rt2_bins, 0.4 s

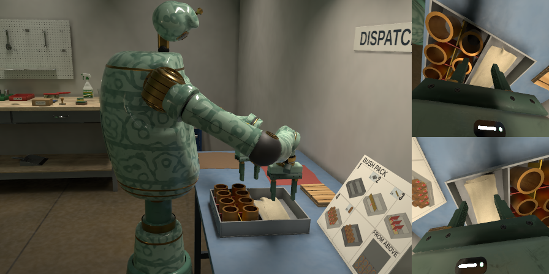R 439 -88 121, 1 0 -100, -100 -2 -1, 60. L 354 90 131, -1 -1 -100, 96 27 -1, 51. Base. Camera 60 -1256 634, 9 97 -24, 100 -9 1

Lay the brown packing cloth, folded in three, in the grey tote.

0 128 128 128 128 128 128 117 128 128 128 128 128 128 136 135 161 140
